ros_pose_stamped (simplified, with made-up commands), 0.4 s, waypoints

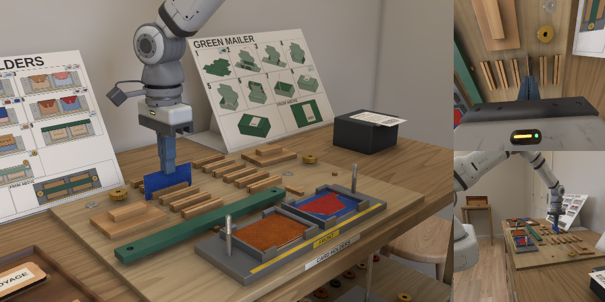R 678 95 889, 0 0 -100, 98 -21 0, 0. Base. Camera 101 644 1191, 59 -74 -33, -79 -62 -2
pose: {position: {x: 0.6776, y: 0.0951, z: 0.8894}, orientation: {x: 0.777, y: 0.629, z: 0.001, w: 0.000}}
gripper: {position: 0.0003}
base: {forward: 0.0000, left: 0.0000, turn_left: 0.000}

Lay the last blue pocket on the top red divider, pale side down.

pose: {position: {x: 0.6740, y: 0.0942, z: 0.9195}, orientation: {x: 0.777, y: 0.629, z: -0.001, w: -0.002}}
gripper: {position: 0.0002}
